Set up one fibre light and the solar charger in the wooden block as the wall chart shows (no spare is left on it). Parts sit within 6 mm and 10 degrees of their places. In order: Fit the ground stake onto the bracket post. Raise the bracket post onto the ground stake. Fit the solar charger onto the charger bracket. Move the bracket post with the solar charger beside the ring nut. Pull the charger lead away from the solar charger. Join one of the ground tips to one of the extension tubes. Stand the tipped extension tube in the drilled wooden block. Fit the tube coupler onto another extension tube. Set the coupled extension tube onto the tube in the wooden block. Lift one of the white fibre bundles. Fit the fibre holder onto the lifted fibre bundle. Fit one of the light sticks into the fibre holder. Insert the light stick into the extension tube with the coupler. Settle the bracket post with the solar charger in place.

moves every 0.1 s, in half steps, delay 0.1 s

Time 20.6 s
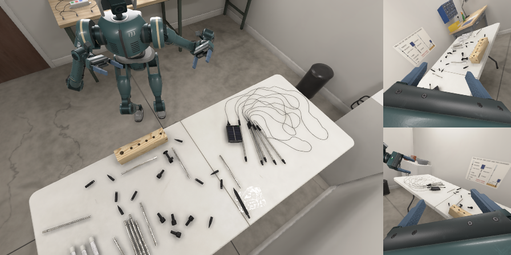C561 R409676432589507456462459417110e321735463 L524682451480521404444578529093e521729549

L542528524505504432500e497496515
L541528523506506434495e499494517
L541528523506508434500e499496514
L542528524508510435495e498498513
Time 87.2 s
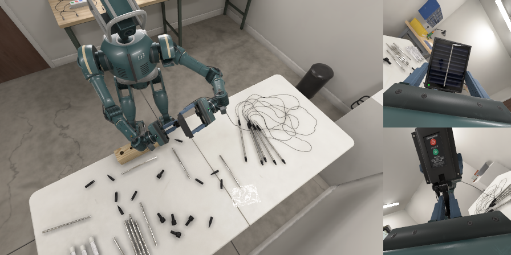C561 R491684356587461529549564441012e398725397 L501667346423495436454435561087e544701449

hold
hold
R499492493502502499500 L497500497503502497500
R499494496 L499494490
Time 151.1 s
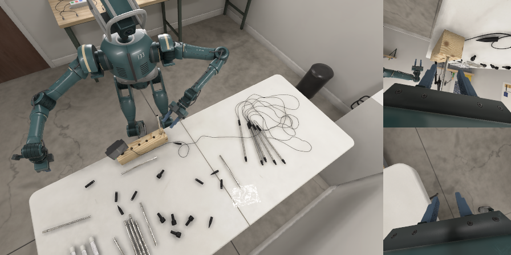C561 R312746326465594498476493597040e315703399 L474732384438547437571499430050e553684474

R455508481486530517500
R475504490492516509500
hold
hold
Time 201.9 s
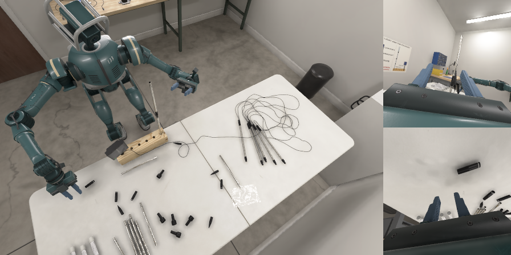C561 R363748289526588461583500556034e302698368 L493682402461456419410500543066e482747501

hold
hold
hold
R520500511
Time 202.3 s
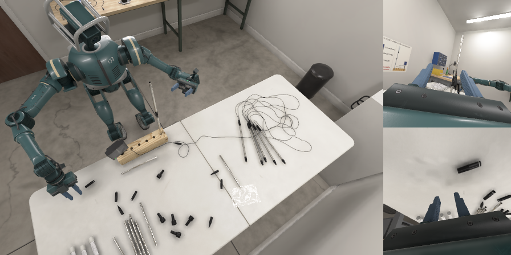C561 R363748289526588461583500556034e302698368 L493682402461456419410500543066e482747501

R539500524
R558500534
R569500541
R575500544
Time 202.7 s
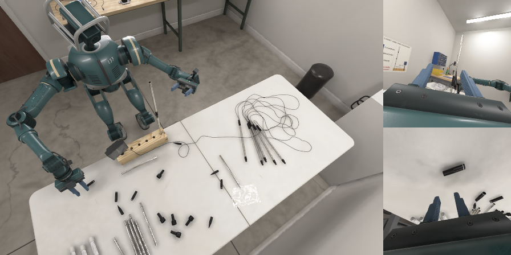C561 R374748295526588461583500556034e305698367 L493682402461456419410500543066e482747501

R572500544
R562500539
R549500529
R527500516
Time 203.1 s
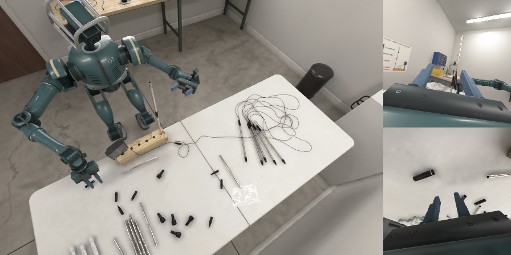C561 R388748303526588461583500556034e312697366 L493682402461456419410500543066e482747501

hold
hold
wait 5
B501500500
B506497500
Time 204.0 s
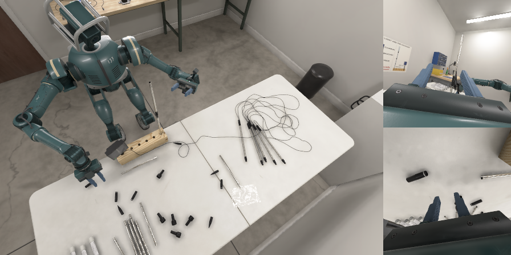C561 R389748304527588461583500556034e312697366 L493682402461456419410500543066e482747501

B516492500
B528487500
B538482500
B547477500
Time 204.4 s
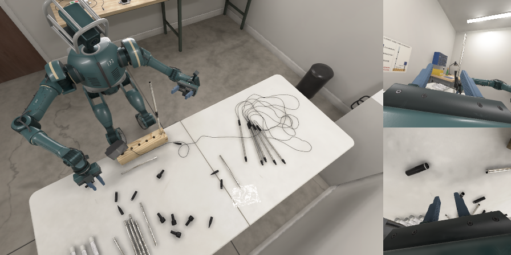C561 R390748292526588461583500556034e313697354 L494682391461456419410500543066e483747490

B554474501
B557472501
B558472500
B557472500
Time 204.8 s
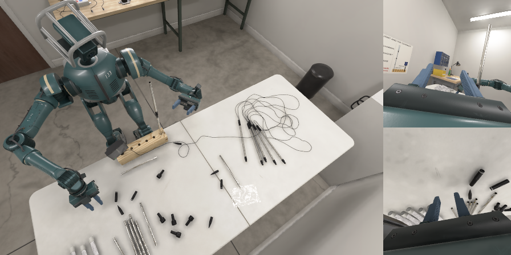C561 R392748269527588461583500556034e315697327 L496682367461456419410500543066e485747463

B554474500
B549476501
B541480500
B532484500
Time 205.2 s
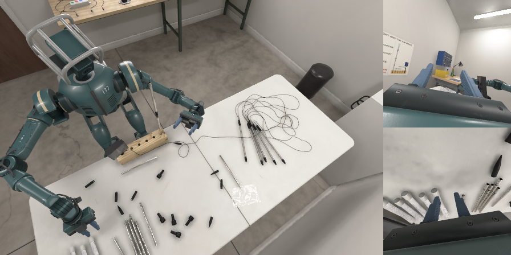C561 R394748244527588461583500556034e317697303 L498682342461456419410500543066e487747439

B522490500
B511495500
hold
hold
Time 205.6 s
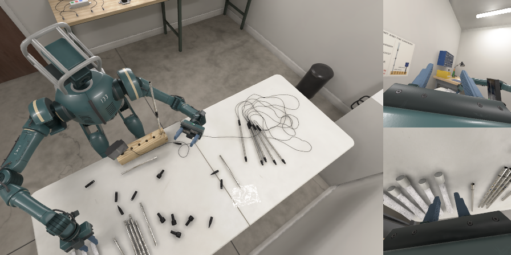C561 R395748235527588461583500556034e318698297 L498682333461456419410500543066e488747432

R500498500
hold
hold
R500500497
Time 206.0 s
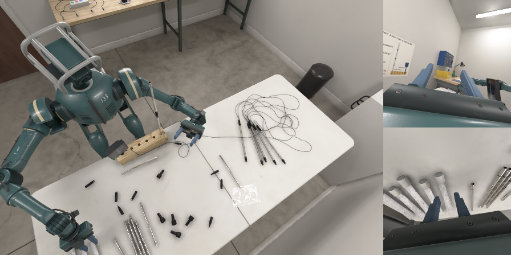C561 R394748235527588461583500556034e318697297 L498682334461456419410500543066e488747433

R499500496
hold
hold
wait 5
R497514497500502500500
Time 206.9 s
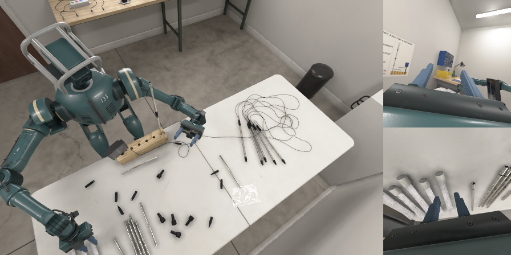C561 R394748235527588461583500556034e318697297 L498682333461456419410500543066e488747432

R495528494500504500500
R495542494500504500500
R495546497500504500500
R496546498
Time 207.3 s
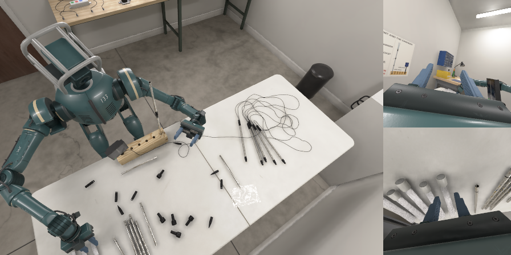C561 R393754234526588461584500554034e318701297 L498682333461456419410500543066e488747433

R499534498
R500520500
hold
hold
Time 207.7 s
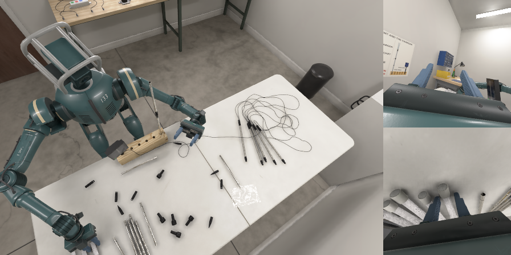C561 R393759233526588460585500553034e318702297 L498682334461456419410500543066e488747433

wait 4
R498506501
R496500501500502503466
hold
hold
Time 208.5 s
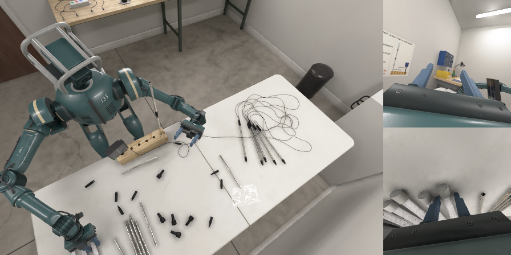C561 R393759234525588460585500553030e318702297 L498682333461456419410500543066e488747432

hold
hold
hold
R500496500 L498496501
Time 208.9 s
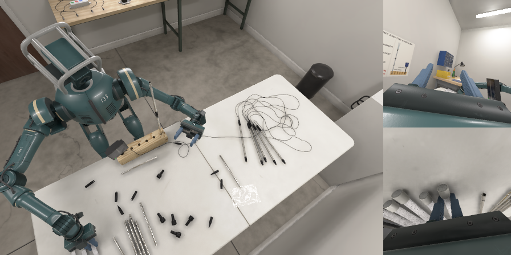C561 R392759234524588460585500553016e318702297 L498682333461456419410500543066e488747432

R500472500 L494480508
R501442502 L486458517
R497414515499500498500 L481438524
R492402533497500497500 L477426528
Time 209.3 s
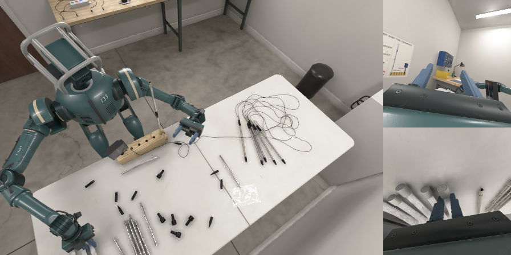C561 R393751234525588460585500553016e316698297 L496676336461456419410500543066e490743435

R483398560496500495500 L472412535
R478404582496498495500 L469404540
R475406593493498495500 L467398541
R473404597493500495500 L467398541
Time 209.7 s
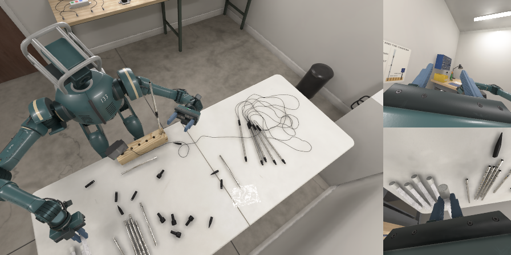C561 R389730248528586457585499553016e304690301 L490657343461456419410500543066e497731441

R473408597495500494500 L470408536
R474408596495498494500e460464524 L476420531500500500500
R474406596496498495500 L480434525
R474406596496500495500 L484448522
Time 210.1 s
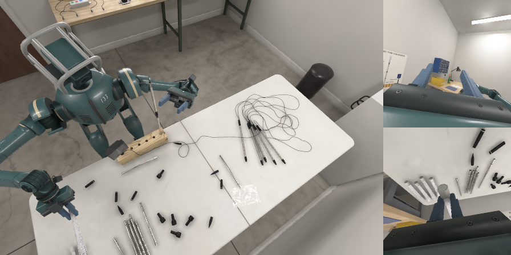C561 R383709269532582453584498554016e294683306 L484637351461456419410500543066e501717445

R476408595495500494500 L492472512
R476406597495500494500
R477404599493500495500
R477408596495500497500
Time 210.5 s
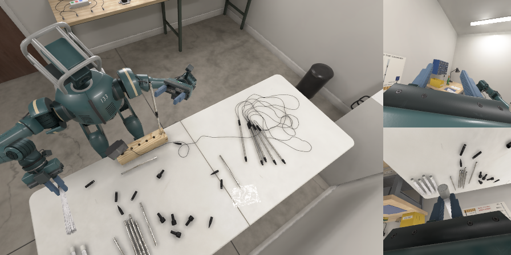C561 R378689290536578449584497554016e291675309 L483632353461456419410500543066e501714446

R479414589496498495500e503448521
R480420581496498495500
R484434567496500495500
R489450552
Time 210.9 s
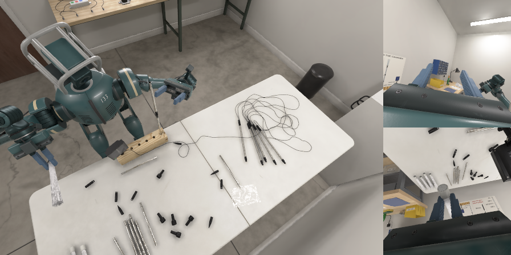C561 R373670310539575446583496555016e292665314 L483632353461456419410501543066e501714446

R496470530
R499490508
hold
hold
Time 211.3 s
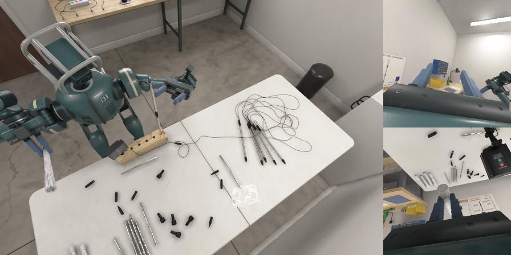C561 R372666313539575446583496555016e293663314 L483632353461456419410500543066e501714446

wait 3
B499501500
B499503499
B498506498
B498510496
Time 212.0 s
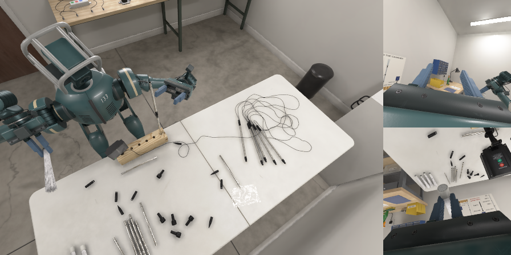C561 R372666314539575446583496555016e294663316 L483632353461456419410501543066e502714446

B497513495
B497516494
B496519493
B495522491
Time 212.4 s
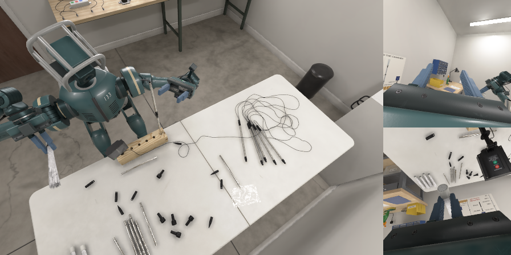C561 R375666318538575446584496554016e297663322 L487632356460456420410501545066e508714449

B494525490
B494527490
B494529489
B493532488
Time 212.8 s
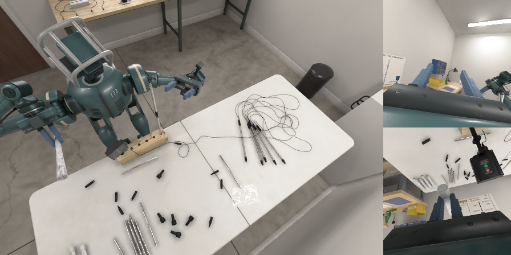C561 R382666327536575444586496551016e303663332 L494632360457456421412501548066e518714452

B492533487
B492535487
B492536486
B492538486
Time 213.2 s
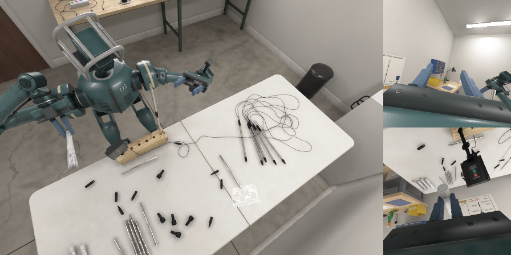C561 R389666337534575443588496547016e311663345 L503632366454456423414501551066e530714457

B492540485
B491540485
B491540485
B491540485
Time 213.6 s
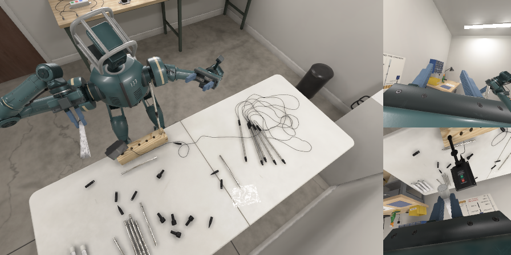C561 R399666348532575441590496543016e321663360 L514632372451456425416501555066e545714461

B492539485
B492539485
B491539485
B491537486
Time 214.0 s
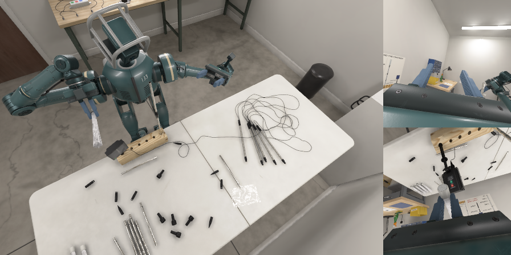C561 R408666357529575440592496540016e332663373 L523632376448456427419501558066e560714465

B492536487
B493534487
B493533487
B493531488
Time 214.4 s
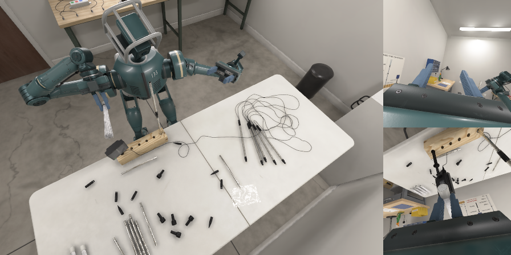C561 R417666366527575439593496536016e341663385 L533632381445456429421500561066e573714468

B494528489
B495525490
B495523491
B495521493
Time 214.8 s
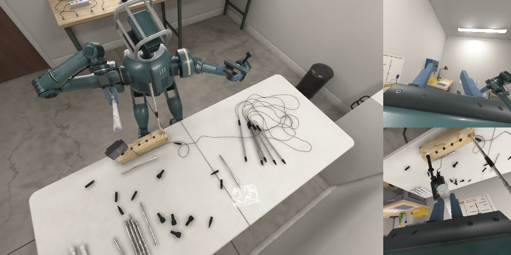C561 R424666372525575438594496533016e349663394 L541632384443456431423500564066e583714469

B496518494
B497514495
B497511495
B498508496
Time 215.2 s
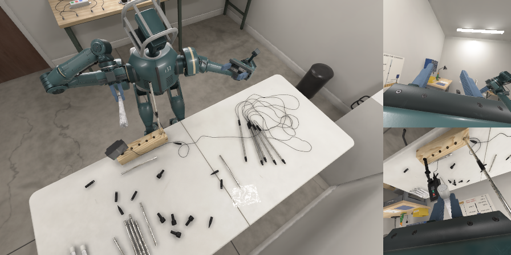C561 R429666377524575438595496531016e353663399 L546632386441456432424500565066e589714471

B499505498
hold
hold
L510494484493488495500
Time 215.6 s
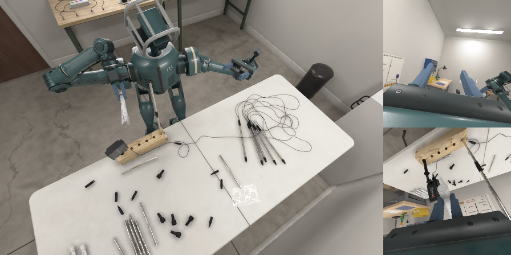C561 R430666378523575438595496531016e354663400 L547632386441456432425500566066e590714471

L524490466487476488497
L535486452482466482500
L541482444479460479500
L542478438475454474500
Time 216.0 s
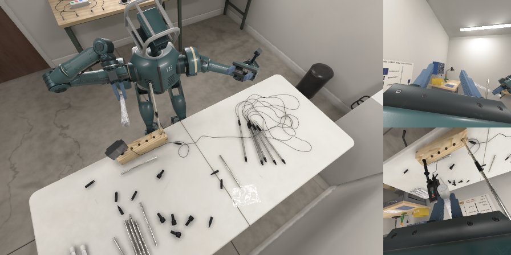C561 R430666378523575438595496531016e354663400 L553630378450454427414515550063e590711466

L545478435471448469497
L542478438472446464500
L535478443474448464500
L527476448476450463500
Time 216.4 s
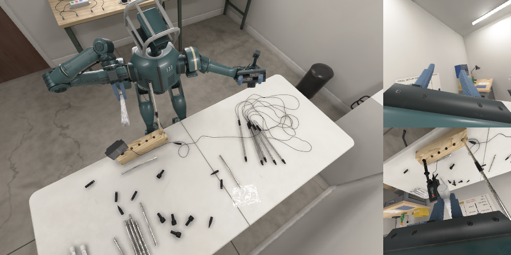C561 R430666378523575438595496531016e354663400 L562624364469448420411546505060e589707458

L521478453475452461497
L515478456473452457500
L507480459476454457500
L500478463478456456500
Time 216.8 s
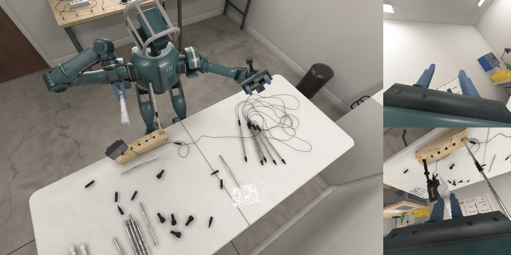C561 R430666378523575438595496531016e354663400 L565620355479442421431566471057e587704450

L491480465476456454496
L483480467475456453500
L475486468477458451500
L467486473475460450500
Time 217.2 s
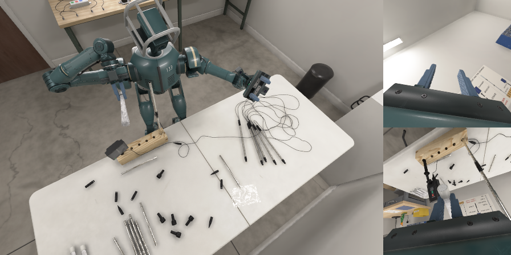C561 R430666378523575438595496531016e354663400 L562616348482436425470576442053e582704440

L458488476475462450497
L452492478474464448500
L445496479476466447500
L438500480474468446500
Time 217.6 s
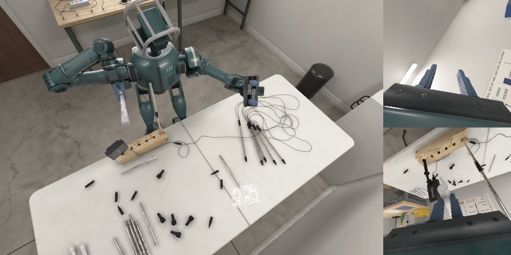C561 R430666378523575438595496531016e354663400 L551614342475430433523563426050e578702434

L431504481473470447497
L425510483471470445500
L420516484471472445500
L416522485471474445500
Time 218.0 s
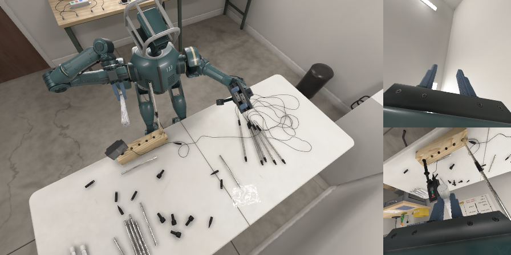C561 R430666378523575438595496531016e354663400 L538615338463430439556535425047e574700428

L415528486471478445497
L410536488470480444500
L411540489467480444500
L409548489467482444500
